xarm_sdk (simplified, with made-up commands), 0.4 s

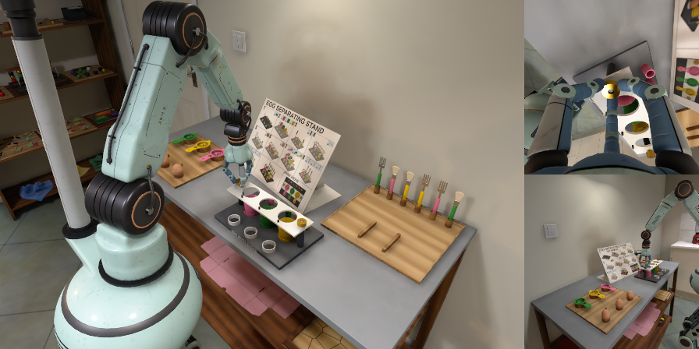R 407 130 936, -1 0 -100, 52 -85 -1, 21, tips 0 -19 146, 15 9 146, -15 10 146. Base. Camera -199 -613 1596, 58 60 -55, 71 -70 -2
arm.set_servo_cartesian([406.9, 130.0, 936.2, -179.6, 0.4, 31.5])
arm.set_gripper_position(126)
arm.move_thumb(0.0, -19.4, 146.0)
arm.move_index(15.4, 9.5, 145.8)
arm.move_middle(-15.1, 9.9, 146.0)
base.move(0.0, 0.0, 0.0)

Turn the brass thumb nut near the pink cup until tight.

arm.set_servo_cartesian([405.0, 129.8, 936.2, -179.9, 0.1, -20.1])
arm.set_gripper_position(36)
arm.move_thumb(0.0, -10.5, 142.6)
arm.move_index(4.4, 2.9, 140.8)
arm.move_middle(-4.8, -2.6, 139.0)
base.move(0.0, -0.1, 0.0)
